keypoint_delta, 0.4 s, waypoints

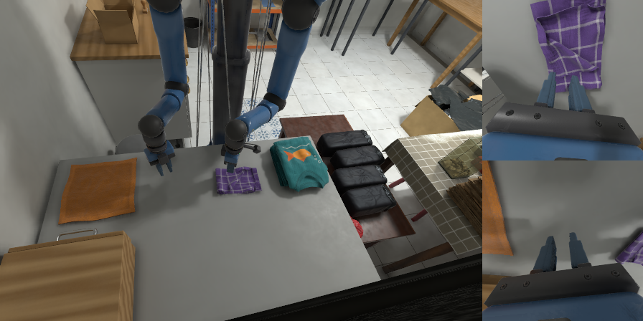R -220 818 527, 8 99 -12, 84 0 54, 26. L 43 825 565, 0 100 0, -22 0 -98, 26. Base. Camera 900, 8 81 59, 99 -10 0

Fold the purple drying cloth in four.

R500500500496500497504500502 L499503500532501504471500497 B500500500
